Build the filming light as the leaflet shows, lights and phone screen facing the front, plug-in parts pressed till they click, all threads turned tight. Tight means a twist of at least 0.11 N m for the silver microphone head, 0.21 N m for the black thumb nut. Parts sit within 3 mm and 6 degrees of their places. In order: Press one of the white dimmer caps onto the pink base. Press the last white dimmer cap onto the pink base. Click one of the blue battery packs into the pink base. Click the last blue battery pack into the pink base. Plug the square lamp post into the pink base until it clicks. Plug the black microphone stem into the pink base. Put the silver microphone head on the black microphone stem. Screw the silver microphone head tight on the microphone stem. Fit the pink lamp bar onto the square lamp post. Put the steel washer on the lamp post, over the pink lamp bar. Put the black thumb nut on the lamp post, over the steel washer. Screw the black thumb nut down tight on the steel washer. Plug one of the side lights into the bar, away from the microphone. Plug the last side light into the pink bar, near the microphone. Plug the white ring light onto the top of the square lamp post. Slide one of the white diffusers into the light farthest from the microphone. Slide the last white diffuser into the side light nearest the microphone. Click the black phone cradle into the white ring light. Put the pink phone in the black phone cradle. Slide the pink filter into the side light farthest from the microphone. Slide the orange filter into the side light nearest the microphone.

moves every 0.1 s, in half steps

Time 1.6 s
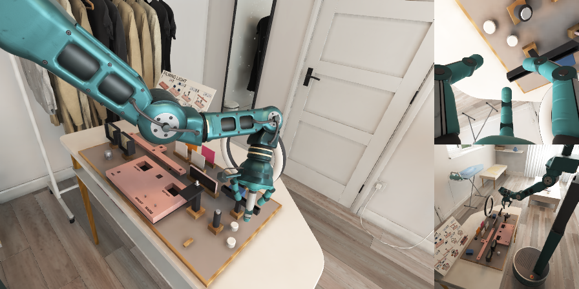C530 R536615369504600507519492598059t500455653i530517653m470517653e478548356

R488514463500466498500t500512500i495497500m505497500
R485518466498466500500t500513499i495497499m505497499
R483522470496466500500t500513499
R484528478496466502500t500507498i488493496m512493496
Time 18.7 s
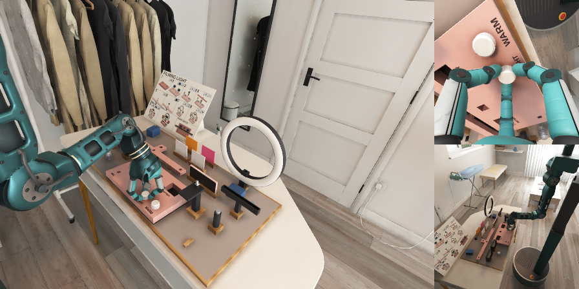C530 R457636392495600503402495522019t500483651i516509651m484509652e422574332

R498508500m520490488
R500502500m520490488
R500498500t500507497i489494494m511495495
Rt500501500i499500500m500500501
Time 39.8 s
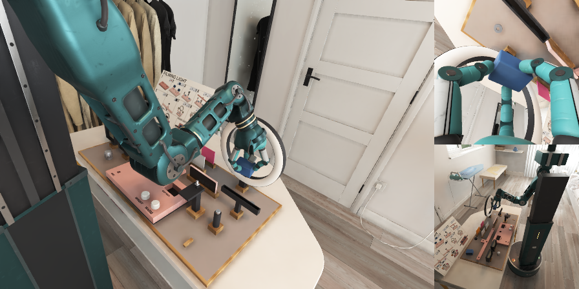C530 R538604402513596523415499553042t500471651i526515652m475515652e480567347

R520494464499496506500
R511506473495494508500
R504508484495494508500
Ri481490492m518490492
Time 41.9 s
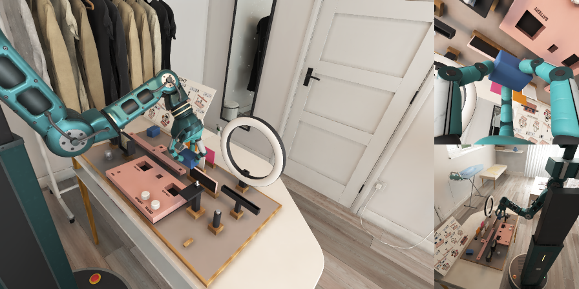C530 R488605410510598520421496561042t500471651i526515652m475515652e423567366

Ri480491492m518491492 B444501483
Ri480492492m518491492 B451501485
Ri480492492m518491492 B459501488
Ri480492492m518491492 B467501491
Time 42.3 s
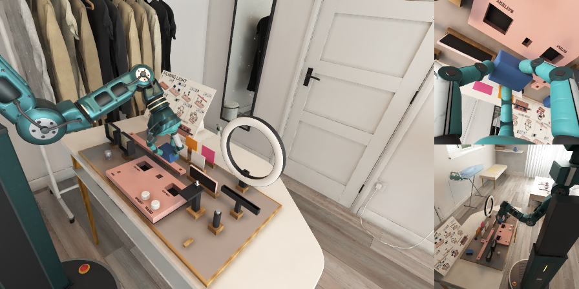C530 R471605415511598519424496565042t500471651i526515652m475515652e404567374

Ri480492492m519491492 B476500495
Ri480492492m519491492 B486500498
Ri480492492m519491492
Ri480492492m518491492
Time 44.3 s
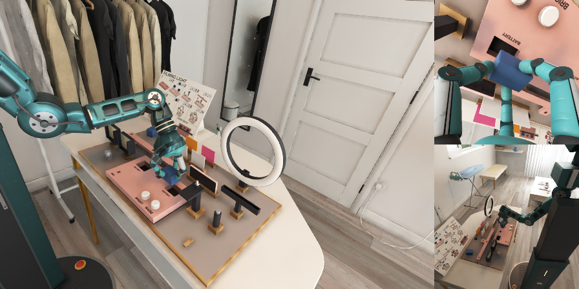C530 R477623405504600506426499567042t500471651i526515652m475515652e406564377

R514526483i479493492m519492493
R507510493i479493492m519492492
Ri479493492m519492492
Ri479493492m519492492
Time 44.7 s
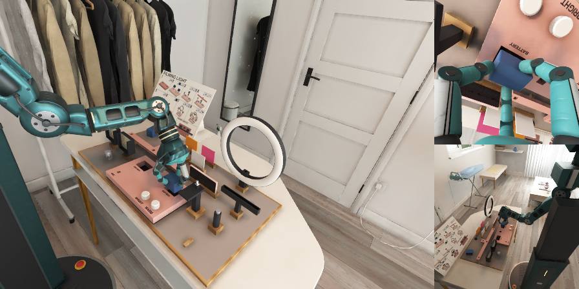C530 R479626403505600506426500567042t500471651i526515652m475515652e407564377

Ri479493492m519492492
R500500500498500504500i479493492m519492492
R504502502497500514500i479493492m519492492
R506504503496500518500i479493492m519492492
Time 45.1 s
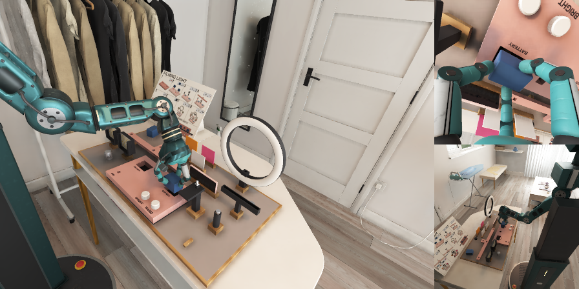C530 R480627403499600504426496567042t500471651i526515652m475515652e410562378

R506508501496500516500i479493492m519492492
R504510500497500510500i479493492m519492492
R502508500i479493492m519492492
R502504498500500502500i479493492m519492492
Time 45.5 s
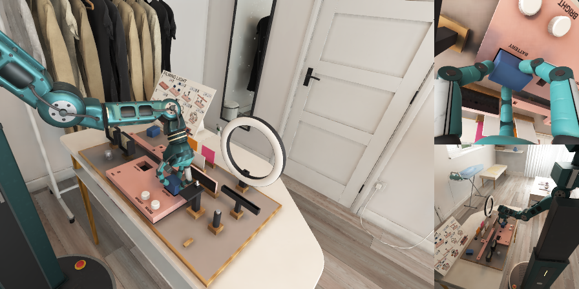C530 R480629403492600502426493567042t500471651i526515652m475515652e415559381

R506502501500500500500i479493492m519492492
R506500501500500498500i479493492m519492492
R502502500503500494500i479494492m519492492
R498502498503500490500i479494492m519492492
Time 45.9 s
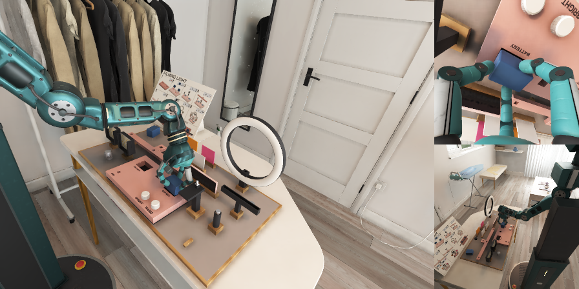C530 R481629403494600503426494567042t500471651i526515652m475515652e416558381

R498502498503500488500i479493492m519492492
R496504498503500488500i479494492m519492492
R496504500503500488500i479494492m520492492
R496506500503500490500i479494492m520492492
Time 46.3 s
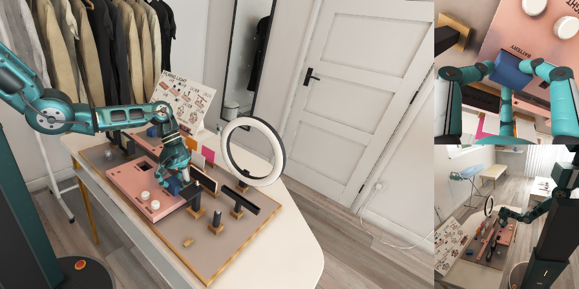C530 R480630403503600505426499567042t500471651i526515652m475515652e410562378

R496508500i479494492m520492492
R496510500i479494492m520492492
Ri479494492m520492492
Ri479494492m520492492
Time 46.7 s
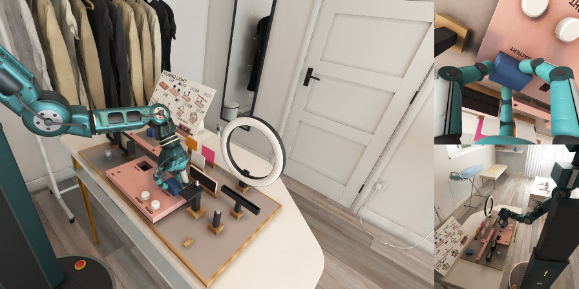C530 R479632403504600506426499567042t500471652i526515652m475515652e408563377

Ri479494492m520492492
Ri479494492m520492492
R500502500i478494492m520492492
R500512500i478494492m520492492
R500518500i478494492m520492492
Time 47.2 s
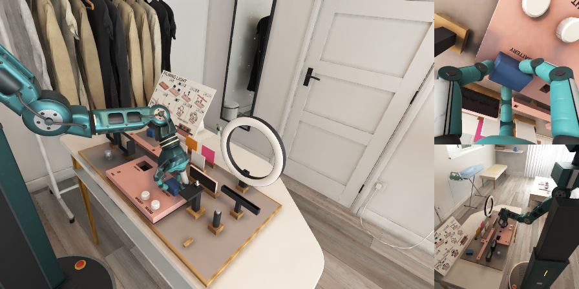C530 R479633403504600506426499567042t500471651i526515651m475514652e409563378

R498514500t500512496i478494492m520492492
R498512500i478494492m520492492
Ri478494492m520492492
Rt500509497i485495495m514494495
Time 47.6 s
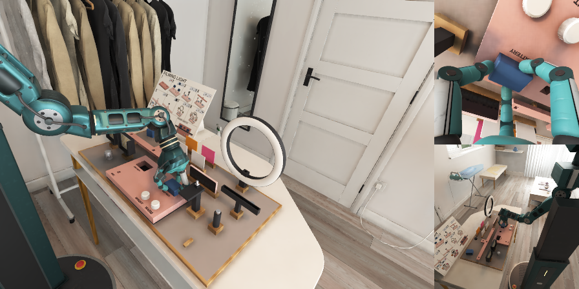C530 R479634403504600506426499567042t500471652i526515652m475514652e409563378

Rt500503499i495499499m504498499
R500508500t500499500i501500500m499500500
Rt500499500
Rt500498500i501501500m499501500
Rt500497500i502501500m498501500
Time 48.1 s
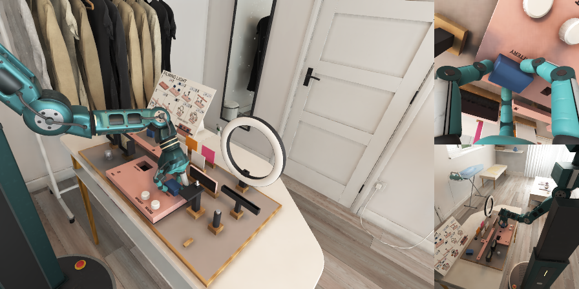C530 R479635403504600506426499567046t500469652i528516652m473516652e409563378

Rt500495500i504502500m495503500
Ri505503500
Rt500497500i503502500
Rt500498501i501501501
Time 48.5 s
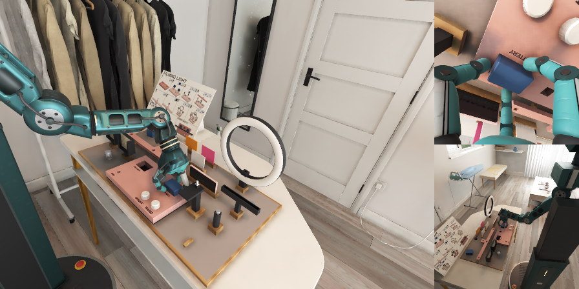C530 R479635403504600506426499567057t500464652i533519652m468518652e409563378

hold
hold
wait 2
R500486500
R500474500t500503500i497498500m502499501
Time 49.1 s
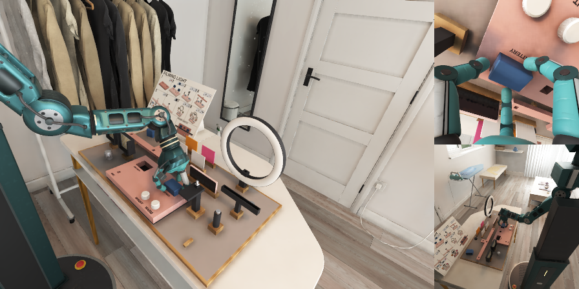C530 R479633403504600506426499567058t500463653i532519653m468518652e409563378

R498476502498500502500t500509500i492496500m507496501
R496486502t500513500i489494500m510494500
R498494502496500502500t500513500i489494500m511494500
R498500502496500504500t500513500i489493500m511493500
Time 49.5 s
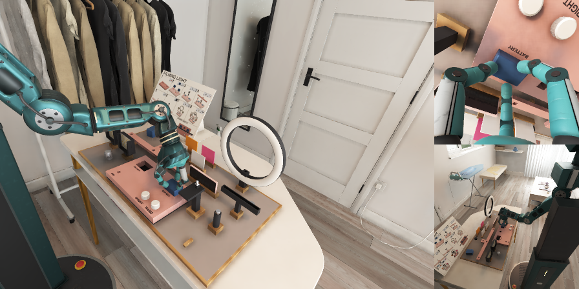C530 R479630403503600503426500567035t500476653i523513654m477513653e409563378

R498500502496500504500t500501499i497498499m502499499
R498504504t500506496i490494495m509495495
R496504504496500502500t500512493i483490490m516491490
R496504504496500502500t500515492i479488488m520488489
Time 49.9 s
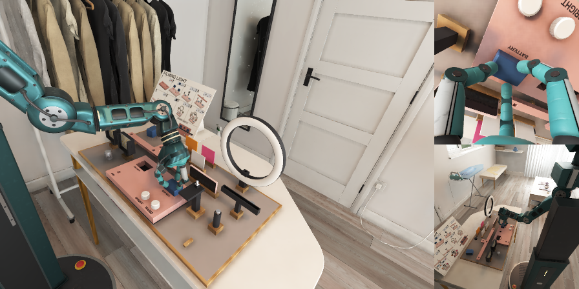C530 R479630403501600500426501567035t500476653i523513654m477513653e410562380

R496510504t500515493
R494516503500500502500
R494518501
R496518502i479488489
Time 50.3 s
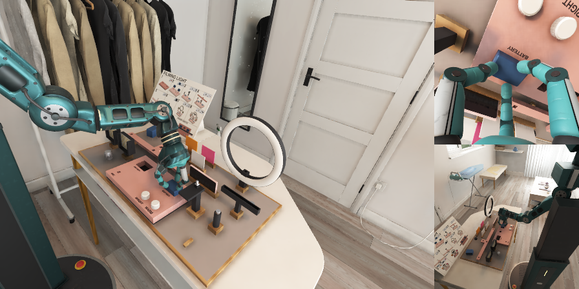C530 R479632403501600500426501567035t500476652i523513653m477513653e411561380

R496510502
R494500501
R494498501
hold
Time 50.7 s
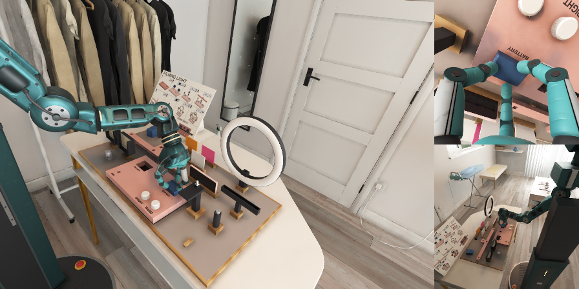C530 R479632403501600500426501567035t500476652i523513653m477513653e411562380

hold
R494484503t500513494i482489490m518490491
R494468501t500503498i492496496m507496496
R495444493496500496500t500491500i505503499m496503499
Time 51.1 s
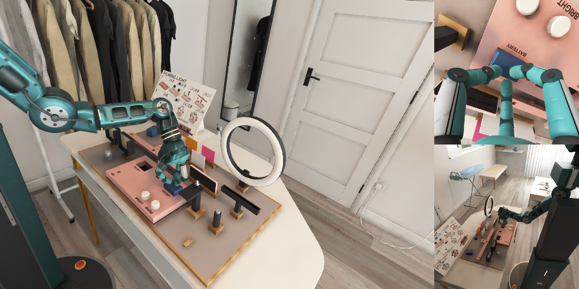C530 R478627404501600499426501567017t500482649i513508648m486508648e410562380

R492428479495500489500t500479504i520511505m481511505
R492420459494502483500m485509503
R496422437490502479500
R506438422489498485500
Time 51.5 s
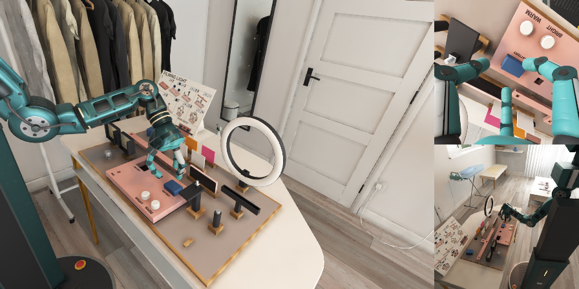C530 R477610393514599494427515567057t500463653i531518653m469518652e402567375

R514458421491494491500
R516478437494492495500
R514492461496494500500
R510498483
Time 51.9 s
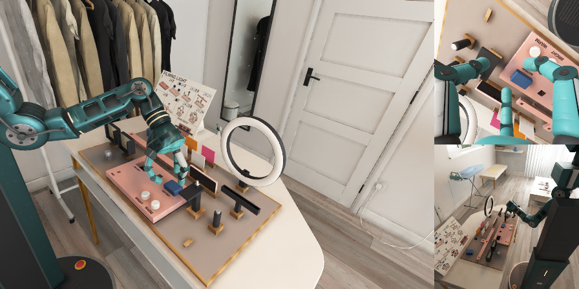C530 R480606381517598491425519563058t500462653i532518653m468518652e400569369

R505500494
hold
hold
hold
B501500504
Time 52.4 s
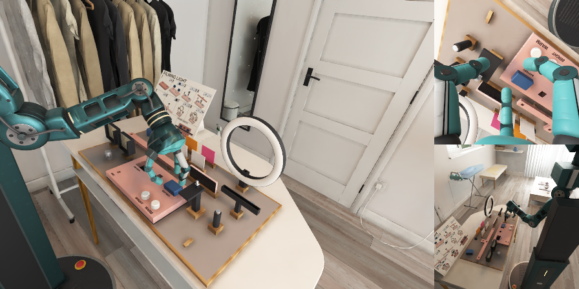C530 R481606381517598490425519563058t500462653i532518653m468518652e400569369

B502500511
B503500520
B504500527
R500500502500498500500 B505500534
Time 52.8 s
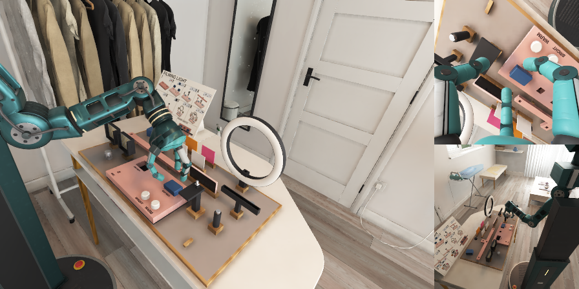C530 R481606387517598491422519559058t500462653i532518653m468518652e401569371

B506500541
B507500548
B509500555
R500500502 B510501560
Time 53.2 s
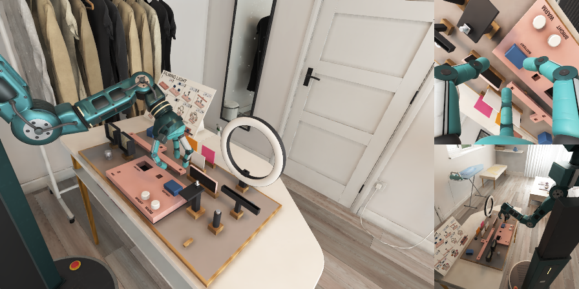C530 R479606403519598494414519547058t500462653i532518653m468518652e403569376

B510501565
B511501569
B512501573
B512501577
